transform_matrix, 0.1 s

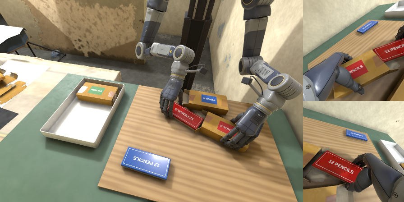R 474 -53 28, 12 23 -97, 88 -48 -1, 65, tips 15 7 124, 21 87 126, 4 87 125, -12 88 122, -27 84 109. L 550 162 38, -11 -27 -96, -92 38 0, 91, tips 15 9 124, 21 -96 125, 4 -97 125, -13 -95 122, -28 -100 105. Base. Camera 919 -87 547, -67 -12 -74, -20 98 3
right matrix: 0.462 0.879 0.118 0.474 0.849 -0.477 0.230 -0.053 0.258 -0.006 -0.966 0.028; gripper: 0.065; thumb: 0.015 0.007 0.124; index: 0.021 0.087 0.126; middle: 0.004 0.087 0.125; ring: -0.012 0.088 0.122; little: -0.027 0.084 0.109
left matrix: -0.366 -0.924 -0.113 0.550 -0.884 0.383 -0.266 0.162 0.289 0.003 -0.957 0.038; gripper: 0.091; thumb: 0.015 0.009 0.124; index: 0.021 -0.096 0.125; middle: 0.004 -0.097 0.125; ring: -0.013 -0.095 0.122; little: -0.028 -0.100 0.105
base: 0.000 0.000 0.000

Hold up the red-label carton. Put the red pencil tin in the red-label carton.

right matrix: 0.461 0.880 0.119 0.474 0.849 -0.476 0.230 -0.055 0.259 -0.005 -0.966 0.045; gripper: 0.050; thumb: 0.014 0.025 0.123; index: 0.021 0.078 0.125; middle: 0.004 0.081 0.125; ring: -0.012 0.085 0.122
left matrix: -0.366 -0.924 -0.111 0.551 -0.884 0.382 -0.269 0.162 0.291 0.000 -0.957 0.053; gripper: 0.076; thumb: 0.014 -0.007 0.127; index: 0.021 -0.086 0.126; middle: 0.005 -0.096 0.125; ring: -0.012 -0.092 0.122; little: -0.028 -0.101 0.104
